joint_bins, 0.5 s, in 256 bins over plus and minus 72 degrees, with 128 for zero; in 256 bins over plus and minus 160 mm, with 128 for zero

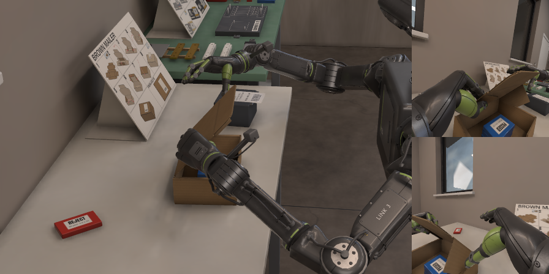R joints 49 56 -31 105 95 -32 17, 554 -168 993, 29 80 -53, 79 12 61, 96, tips 16 -14 123, 21 103 125, 4 106 125, -13 107 122, -27 101 104. L joints 52 44 -42 99 105 -30 8, 554 73 955, 8 -89 -46, -81 21 -55, 1, tips 14 -30 123, 21 -46 124, 4 -47 124, -12 -47 120, -27 -49 109. Torso joints 252. Base. Camera 373 1540 1724, 10 -89 -45, -100 -9 -4

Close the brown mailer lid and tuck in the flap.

173 114 110 127 98 84 154 255 127 129 128 128 128 128 128 128 128 128 128 128 128 128 128 128 128 128 128 128 128 128 0 128 128 128 128 124 130 128 128 128 128 128 128 128 128 128 128 128 128 128
